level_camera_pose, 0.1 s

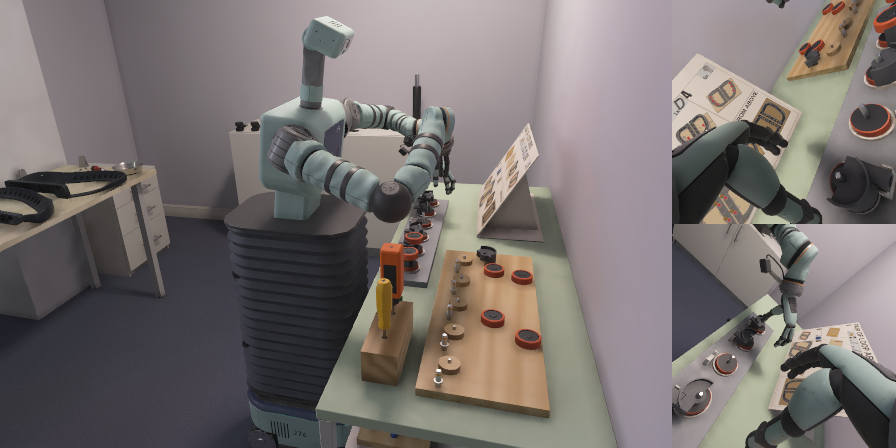R 269 444 1317, 0 100 -1, 42 1 91, 74, tips 13 -4 105, 20 83 106, 5 83 106. L 308 553 1536, -1 100 -1, -72 0 69, 74, tips 13 5 104, 20 -82 106, 5 -82 105. Base. Camera 661, -2 40 92, 100 5 0
R567611579500600499542501591074t500500500i500500500m500500500 L577638634499600499428500569074t500500500i500500500m500500500 B500500500

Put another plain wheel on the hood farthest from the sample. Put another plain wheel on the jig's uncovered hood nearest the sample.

R569603568500600499562501578074t500499500i500501500 L579637624500600498430501572074
